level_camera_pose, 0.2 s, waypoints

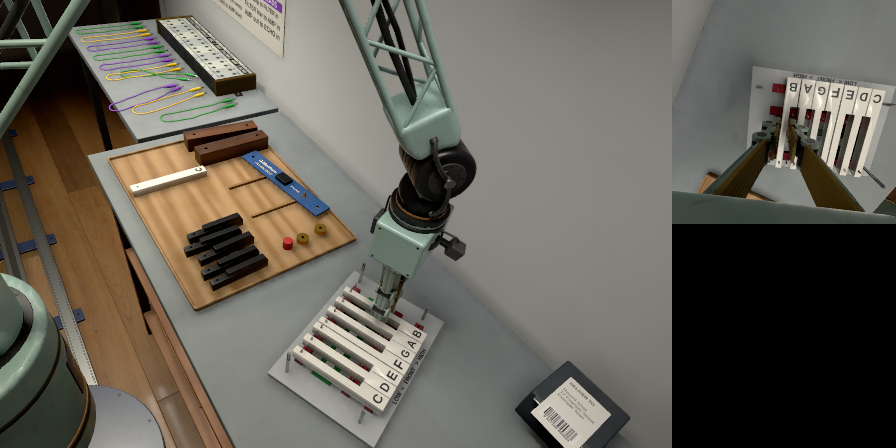R 181 676 502, 0 100 0, -54 0 -84, 15. Base. Camera 732, 9 69 72, 99 -13 0
R545669376500600500446500416015 B500500500

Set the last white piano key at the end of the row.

R545666376
